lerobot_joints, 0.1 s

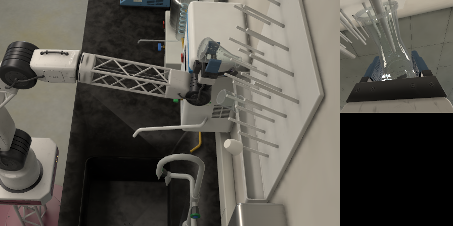R joints 5 -8 37 67 -1 -88 5, 835 -70 886, 16 0 99, 0 100 0, 68. Camera 620 -1135 2052, 5 58 -82, 100 0 6
{"j1.pos": 5.2, "j2.pos": -7.8, "j3.pos": 37.3, "j4.pos": 67.5, "j5.pos": -0.9, "j6.pos": -88.0, "j7.pos": 4.9, "grip.pos": 72}

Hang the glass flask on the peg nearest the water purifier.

{"j1.pos": 5.0, "j2.pos": -5.7, "j3.pos": 37.2, "j4.pos": 66.0, "j5.pos": -0.9, "j6.pos": -88.5, "j7.pos": 4.7, "grip.pos": 61}
